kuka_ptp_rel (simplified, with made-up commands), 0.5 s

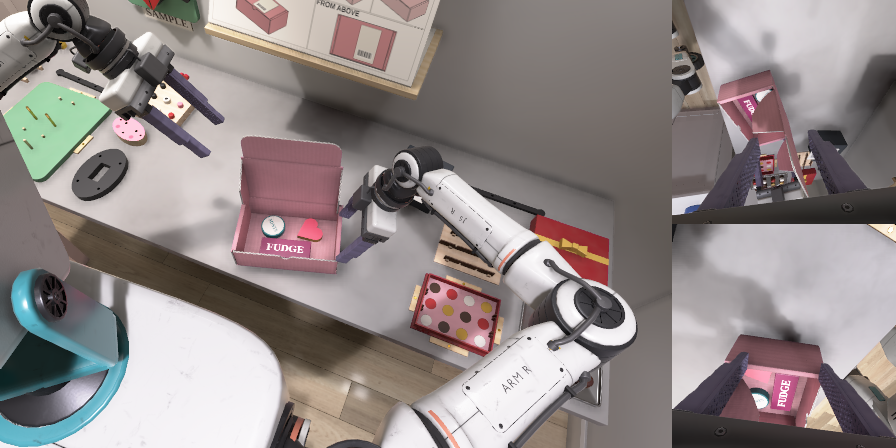R joints 85 44 -97 94 -77 68 -58, 463 -134 880, -9 35 -93, -97 -24 0, 94. L joints 68 52 -50 104 -80 83 -36, 480 144 1053, 13 -58 -81, 99 12 7, 64. Torso joints 377. Base. Camera 76 -191 1601, 49 10 -87, 31 -95 7

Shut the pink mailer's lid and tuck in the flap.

R: PTP_REL {A1 -7.49, A2 4.32, A3 5.75, A4 -5.72, A5 12.15, A6 -2.15, A7 -15.61}
R: GRIP(94.6)
L: PTP_REL {A1 16.65, A2 -17.26, A3 -6.72, A4 -13.61, A5 -5.04, A6 16.02, A7 -5.38}
L: GRIP(114.8)
